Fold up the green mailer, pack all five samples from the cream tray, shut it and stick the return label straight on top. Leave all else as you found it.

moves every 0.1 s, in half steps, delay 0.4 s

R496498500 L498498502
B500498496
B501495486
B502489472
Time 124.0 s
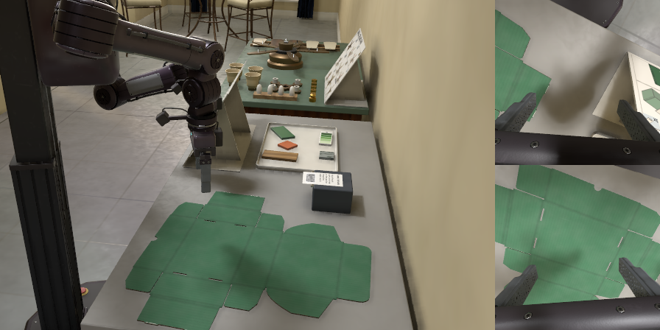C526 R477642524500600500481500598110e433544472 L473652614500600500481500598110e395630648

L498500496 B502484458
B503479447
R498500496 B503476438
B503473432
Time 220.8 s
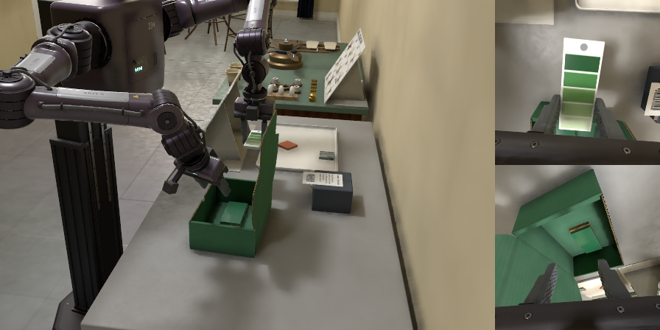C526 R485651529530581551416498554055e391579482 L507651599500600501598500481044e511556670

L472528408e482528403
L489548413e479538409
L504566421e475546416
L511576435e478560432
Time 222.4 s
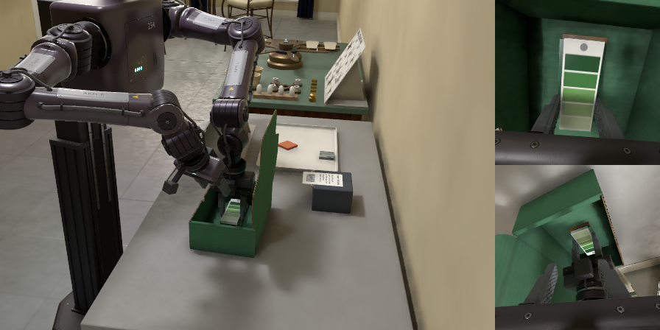C526 R485651529530581551416498554055e391579482 L494685555500600500598500481044e500578619

hold
hold
hold
L502498504
L502498506
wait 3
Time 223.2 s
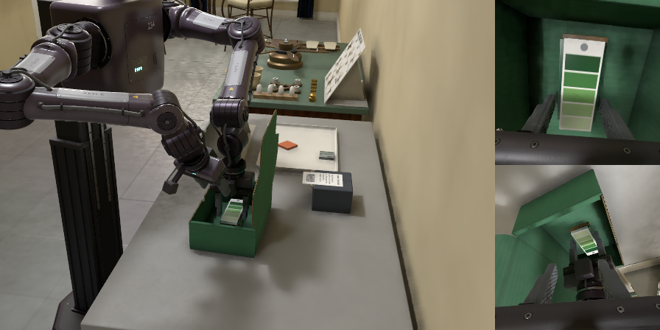C526 R485651529530581551416498554055e391579482 L494685555500600500598500481059e501578619

L498474502
L498446504
L499424512e507454515
Re504502500 L496414522500498500507e512444525
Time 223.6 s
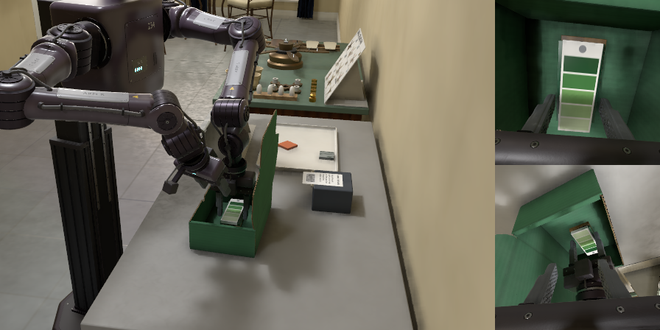C526 R485651529530581551416498554055e391579482 L494685555500600500598500481059e501578619

L494422551502490500500e522452546
L492440579500484500500e530466568
L494462599500480500500e531480582
L498474604500478500500e527484590
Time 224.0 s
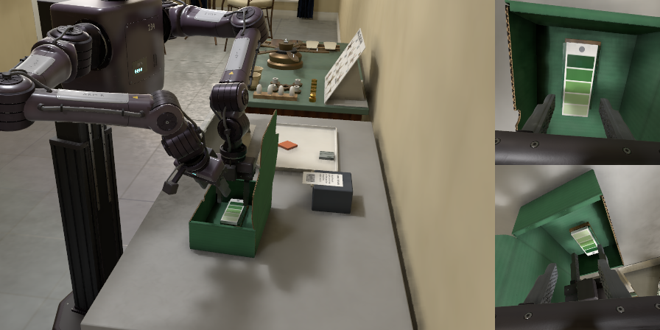C526 R485651529530581551416497554055e391580482 L494673556500600500598500481059e502571622

L507482606500480502500e522486597
L517486605502480502500
L528490602502480500500
L536494601500480500500
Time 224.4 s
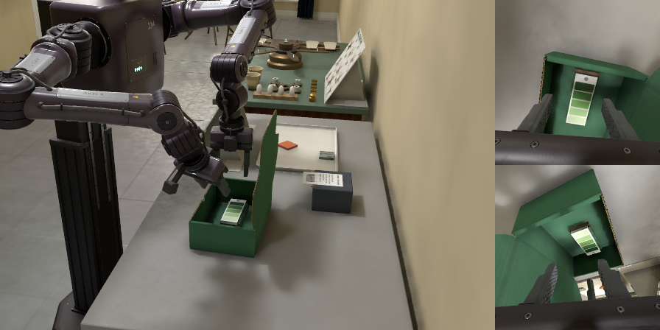C526 R485651530530581551416498554055e391579482 L493661574501600500600499493066e509562637

L538496601500480502500
L540496599500480500500e484496600
L542498599502480500500e478496594
L542498597502480500500e471504593
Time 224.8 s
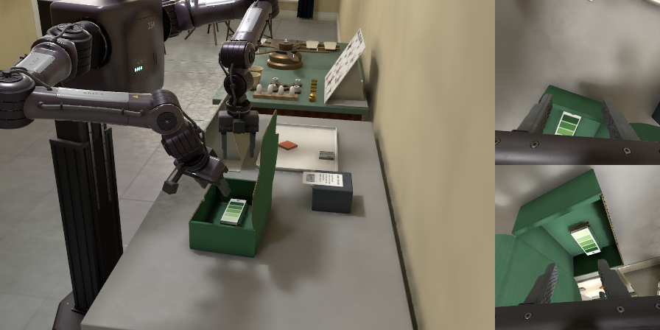C526 R485651529530581551416498554055e391579482 L498658596501600500600499509066e512560659

L542502597500480500500e465512589
L542506597500480500500e461512583
L544508599500480500500
L544512597500478500500
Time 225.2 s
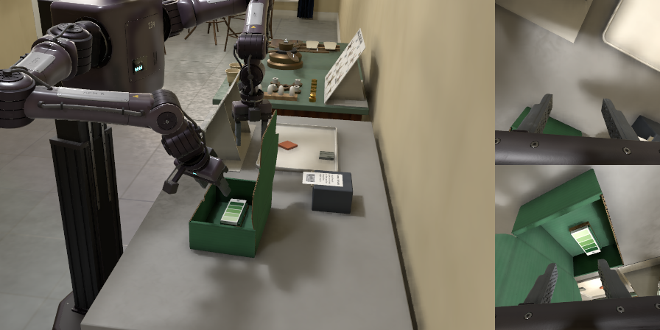C526 R485651530530581551416498554055e391579482 L507658618500600500597500524066e509560683

L544516595502478500500
L544520593502480500500
L546524593500480498500
L546528593500480498500e468514531
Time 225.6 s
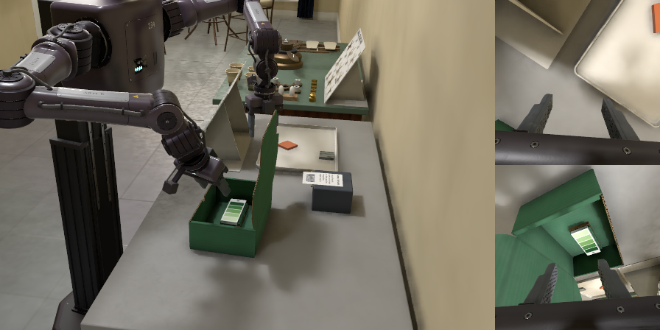C526 R485651530530581551416498554055e391579482 L517659639500600499592501539066e499563703

L543530591502480500500
L545530589502480500500
L543532589500480500500
L541534581500482498500
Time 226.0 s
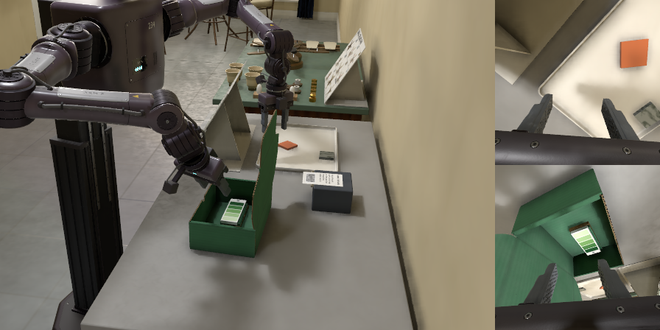C526 R485651530530581551416498554055e391579482 L527664659500600499585500553066e490568716

L525540556502488498500e502518500
L510540527502494498500e510518495
L503524508e509510493
L500506500e508502495
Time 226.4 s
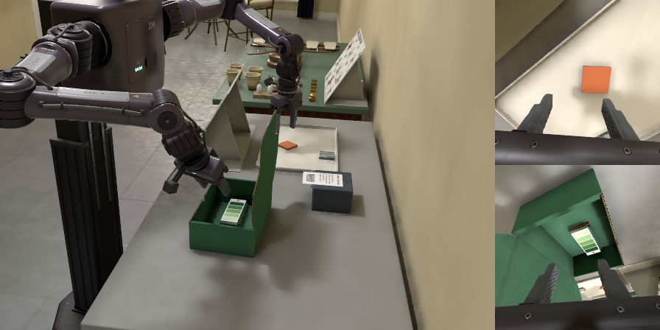C526 R485651530530581551416498554055e391579482 L537672679499600500576501565066e485571720

hold
hold
hold
hold
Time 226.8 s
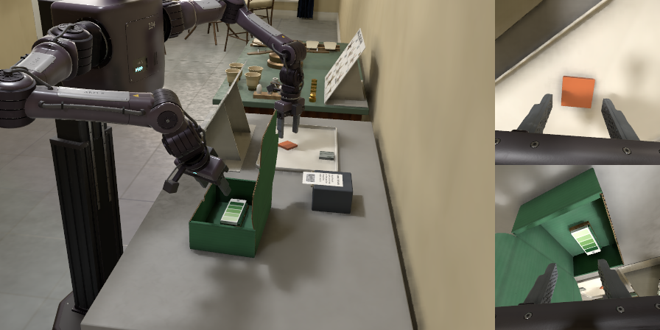C526 R485651530530581551416498554055e391579482 L540679685500600500573500568066e485574720

L498498498
hold
L496498498
hold
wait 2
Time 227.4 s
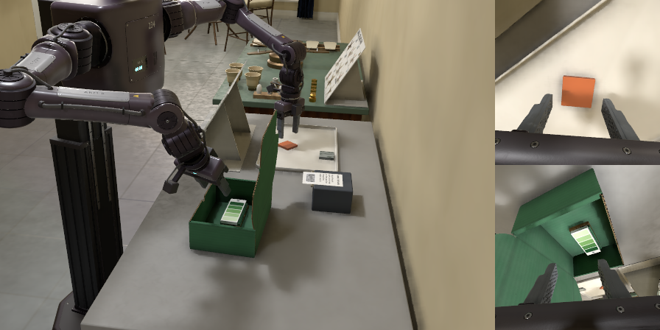C526 R485651530530581551416498554055e391579482 L540679685500600500573500568066e485574720

L502524500
L504548500498502500500
L502552500
L500540500
L498520500
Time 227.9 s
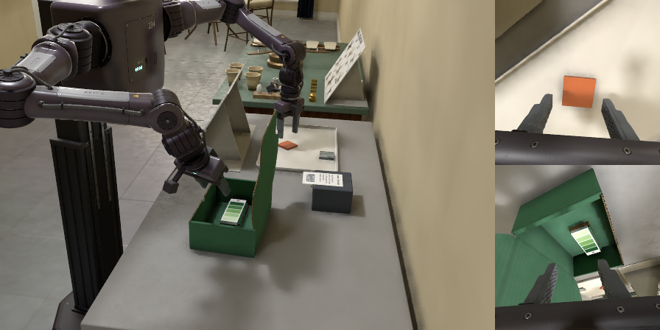C526 R485651530530581551416498554055e391579482 L540679684500600500573499568066e485574720

L498504500500500500500
hold
L498498500500500500474
hold
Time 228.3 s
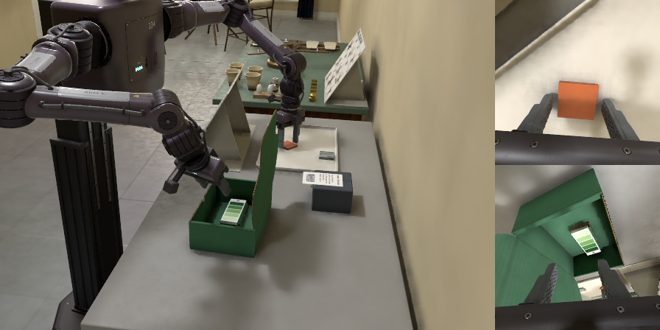C526 R485651530530581551416498554055e391579482 L541689684500600500574500568066e489577717

hold
hold
hold
hold
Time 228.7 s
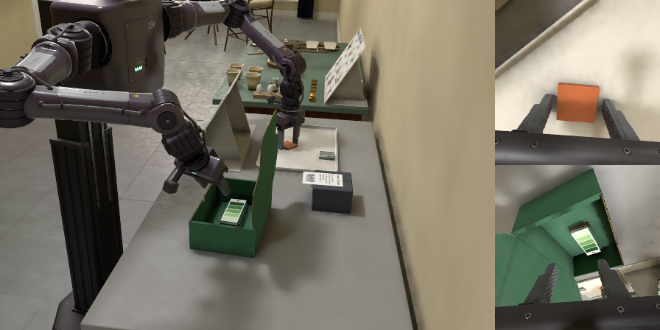C526 R485651530530581551416498554055e391579482 L541690684500600500574500568066e489577716

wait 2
L498474498
L496448496
L488434481500504500500
L477434460500510500500
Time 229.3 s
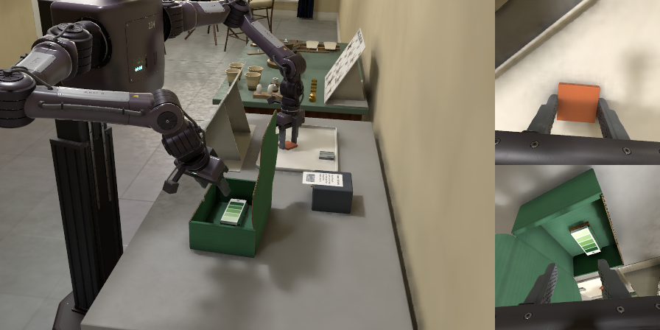C526 R485651530530581551416498554055e391579482 L541690684500600500574500568051e489577716

L466446432500514500500
L457462417502518502500e519486484
L455470409500520502500e528486476
L454472407500522500500e530486473
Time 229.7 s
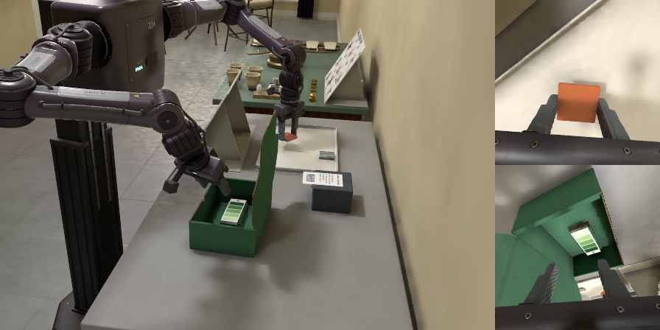C526 R485651530530581551416498554055e391579482 L539679681500600499575500566051e486575719

L452472408500522500500e537488463
L452472408500520500500e542486454
L453476410498520500500
L452480408498522502500
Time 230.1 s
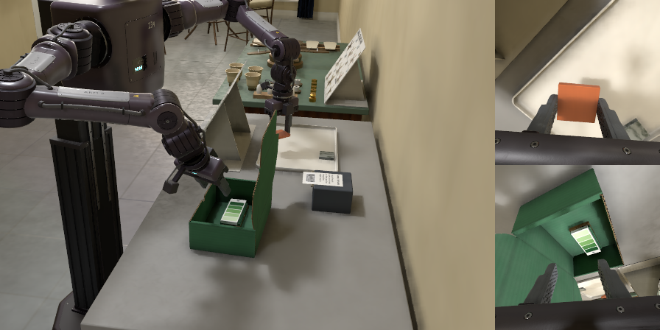C526 R485651530530581551416498554055e391579482 L531671663500600500583500555051e488572717

L452480408500520502500
L452482408500520500500e546486426
L452486408500520500500e544486418
L452486408500520500500e539490415
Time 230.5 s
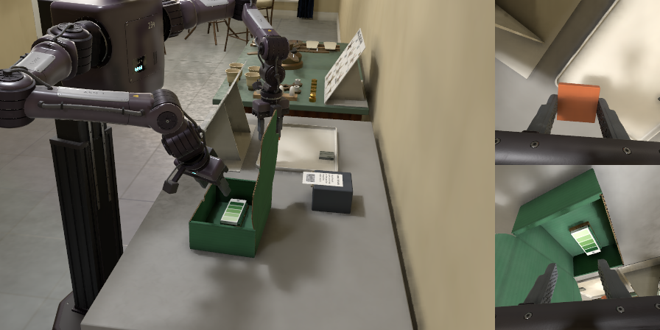C526 R485651530530581551416498554055e391579482 L521665643500600500591500541051e496570709

L450486408498522500500e532480405
L450488408498522500500e526470398
L453488410500520500500e520482396
L453490410500520500500e512494397
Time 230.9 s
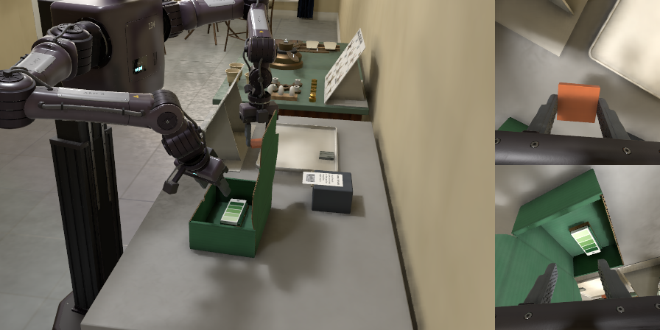C526 R485651530530581551416497554055e391579482 L510662622500600501597500526051e506567693

L454490407498520500500e502492396
L460494405498520500500e491478390
L474502402498522500500e483482391
L490512400500522500500
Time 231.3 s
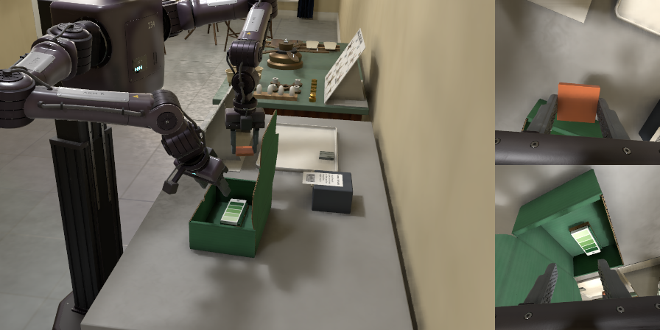C526 R485651529530581551416498554055e391579482 L500659601500600501599500510051e512563671

L504524403500522500500
L513536411498520500500
L513554437498514500500
L509568465498508498500
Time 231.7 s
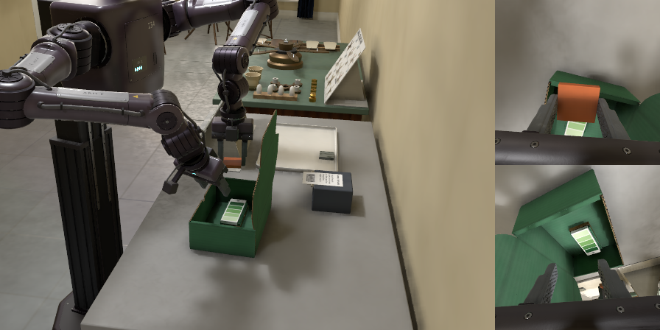C526 R485651529530581551416498554055e391579482 L493660579500600500600500494051e511559647

L505572488
L502564500
L500546506
L498526504498500500515
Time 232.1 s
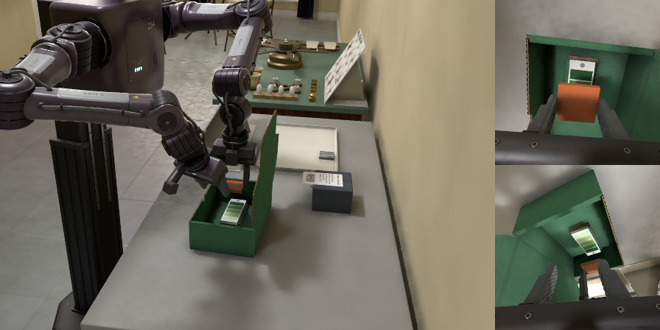C526 R485651529530581551416497554055e391579482 L495670562499600501598501481051e505565628

L498512504
L500502504500500500500
hold
hold
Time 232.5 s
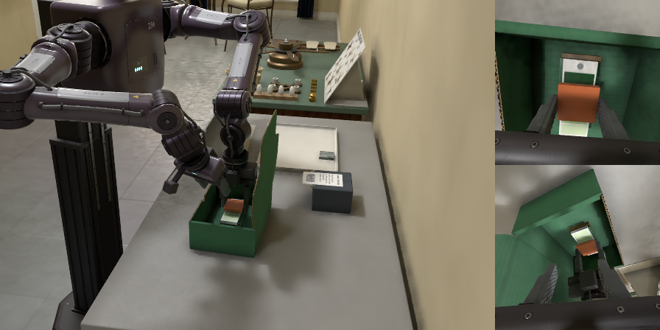C526 R485651529530581551416498554055e391579482 L495682561500600500598500480051e504574624

hold
hold
hold
hold
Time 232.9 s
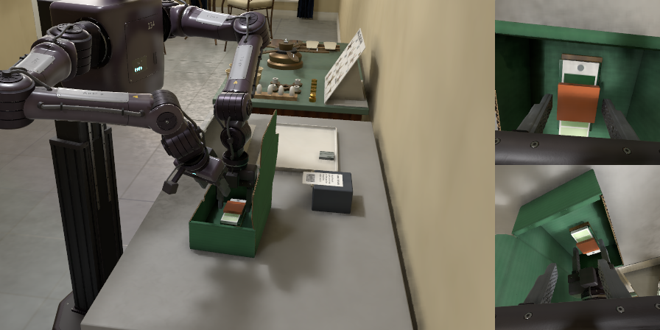C526 R485651529530581551416498554055e391579482 L495683561499600500598501480066e504575624

hold
L500498504
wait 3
L498472502
L498444506500500500497
L495422518500496500500
L493414537500492500500
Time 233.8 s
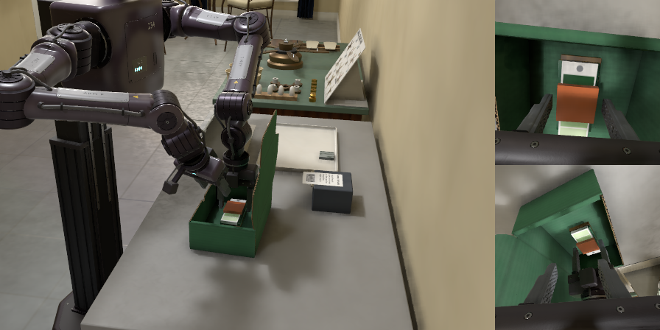C526 R485651529530581551416498554055e391579482 L496683561500600500598500480066e504575625

L489426565500480500500e521456562
L487444589500468500500
L496458603500464502500
L513468607502464502500e516482599
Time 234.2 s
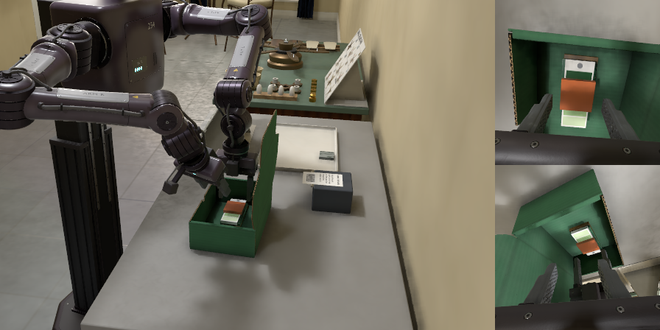C526 R485651529530581551416497554055e391579482 L495672562500600500598500482066e506569628

L529478606502464500500e504466594
L542486601502464500500e498470596
L558496594500464502500e494490597
L569506589500464502500
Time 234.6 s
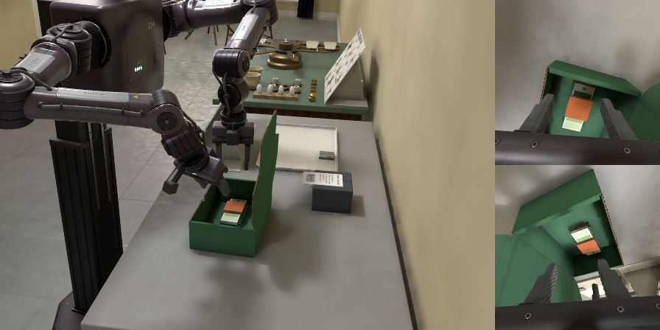C526 R485651529530581551416498554055e391579482 L494659579500600499600500502063e511562646

L577514582500464500500
L580518576500464500500
L580520574502466500500
L580520574502466500500
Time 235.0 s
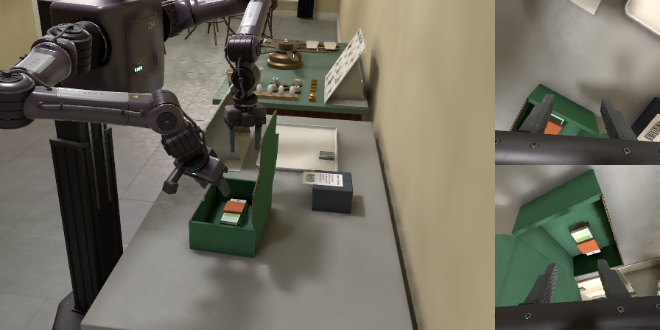C526 R485651529530581551416498554055e391579482 L503656601500600500596500529063e511557669

L580520574500466500500
L580520574500466498500
L582520574500466498500
L580520574500466500500
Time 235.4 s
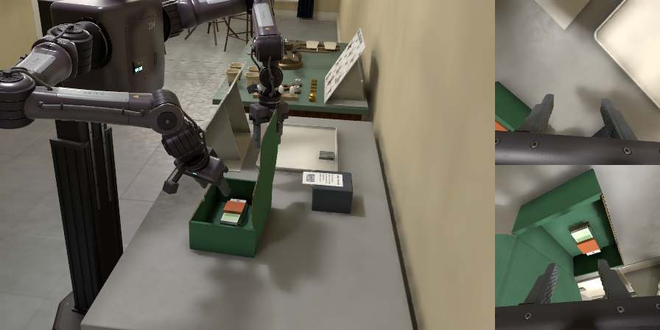C526 R485651530530581551416498554055e391579482 L521660618499600500584501554063e508561685

L580520572500464500500e500514504
L582520572502464498500e505508492
L582518574502466498500
L580518572500466498500
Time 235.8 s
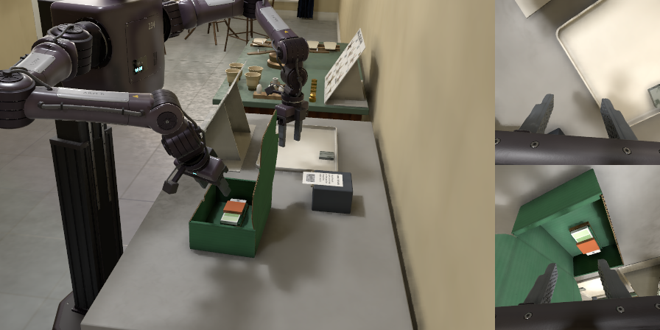C526 R485651530530581551416498554055e391579482 L539664634499600499567501574063e506565693

L578520570500466498500
L574524566500468500500
L550534546500478500500
L526540524502488498500
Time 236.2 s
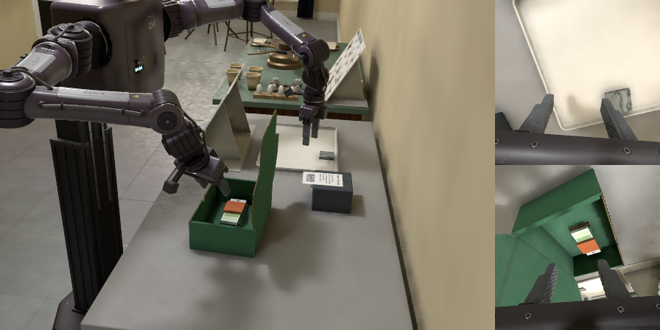C526 R485651530530581551416498554055e391579482 L558669650499600500545500589063e506568693

L509526509
L498506502500500498500
hold
hold
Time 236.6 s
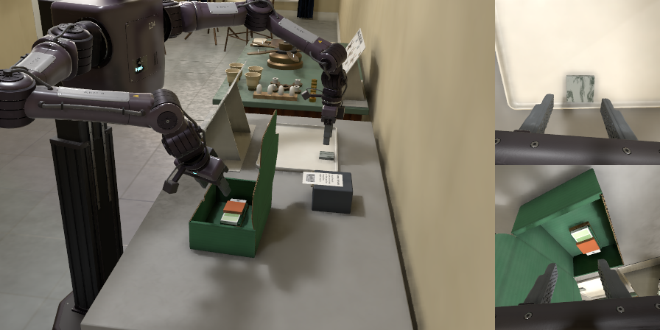C526 R485651530530581551416498554055e391579482 L573675663499600499524501597063e509574687

hold
hold
hold
L498498498
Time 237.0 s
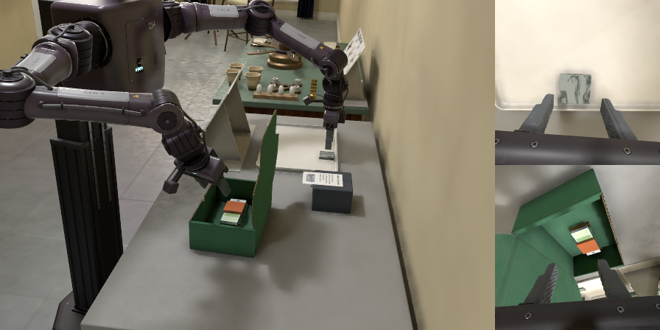C526 R485651530530581551416498554055e391579482 L574679665500600500522500597063e509576685

hold
hold
hold
L492524499500494500500
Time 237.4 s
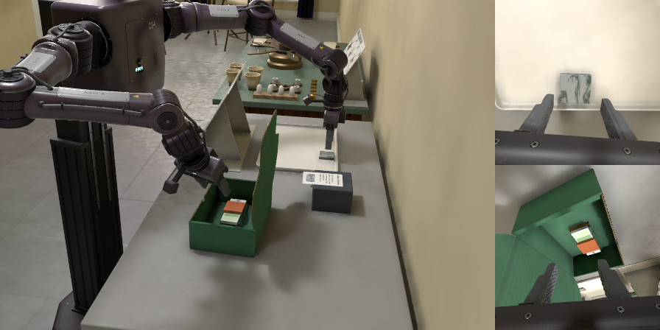C526 R485651530530581551416498554055e391579482 L574679665500600500523500597063e509576685

L490548497500490500500
L492552499
L496540498
L496522500
hold
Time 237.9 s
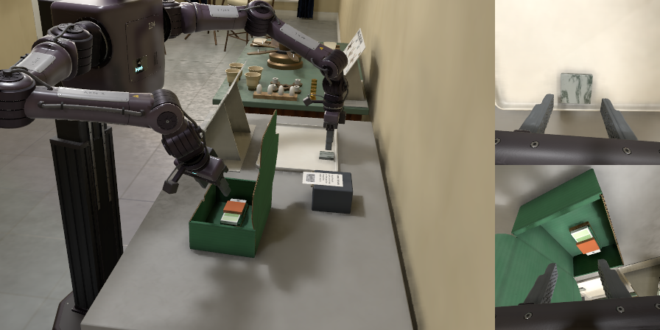C526 R485651530530581551416498554055e391579482 L574681664500600500521500598063e510578685

hold
L498498500500500500475
hold
hold
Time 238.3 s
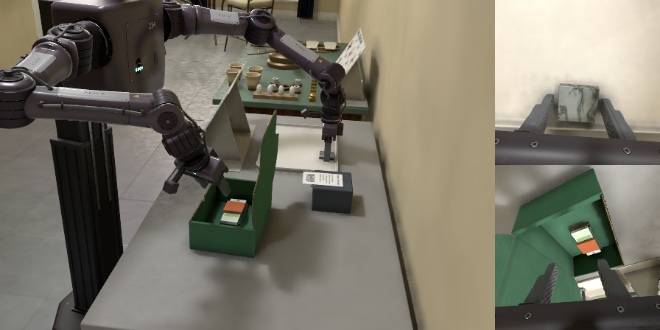C526 R485651530530581551416498554055e391579482 L573690664500600500518500598063e510583682

hold
hold
hold
hold
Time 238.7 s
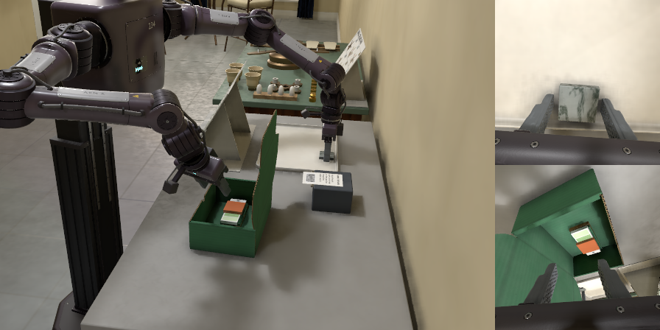C526 R485651530530581551416498554055e391579482 L573690664500600500518500598063e510583682

hold
L496474500e502482500
L494448498e499462510
L481432488500506500500e496458522
L462432473500514500500e488458531
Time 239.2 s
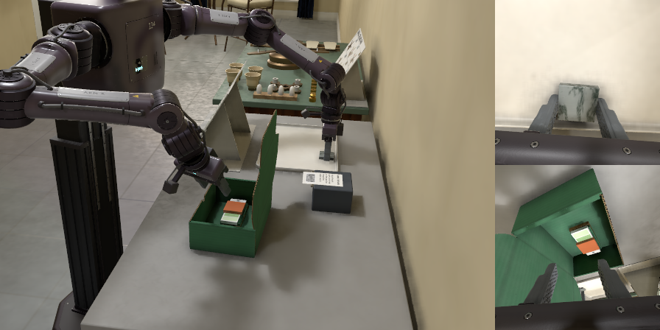C526 R485651530530581551416498554055e391579482 L574690664500600500518500598049e510583682

L440444455500524500500
L425458442500532502500
L420464434500534502500
L420466434500534500500
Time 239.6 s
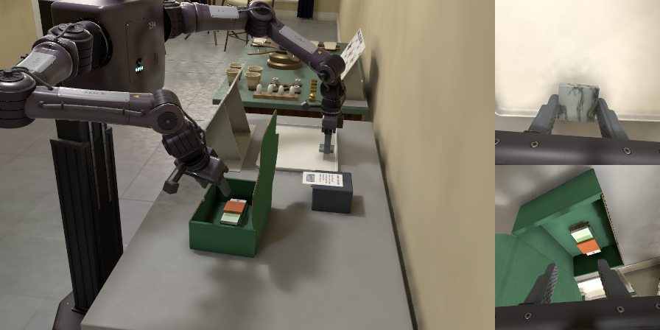C526 R485651530530581551416498554055e391579482 L572681662500600500520500598049e509576686

L420468434500534500500e498480500
L421466436500534502500e501478492
L420466434500534502500e505482486
L420468432498534500500e507484481
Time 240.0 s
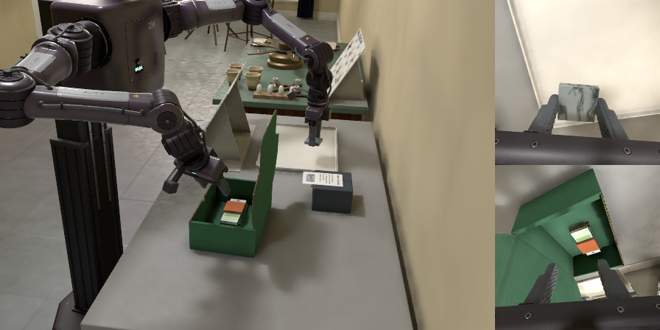C526 R485651530530581551416498554055e391579482 L557670650500600500541500591049e506569694

L420472432500534500500e512484469
L422476432500534502500e515486461
L424478428500534502500e518488450
L424480426500534500500e518486444
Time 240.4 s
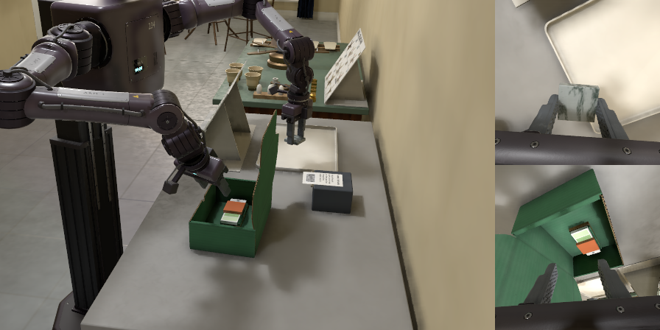C526 R485651530530581551416497554055e391579482 L540663636500600500563500577049e505565694

L424484426500534500500e517486436
L426486424498534502500e516492426
L427490422498532502500e513494419
L429494421500534500500
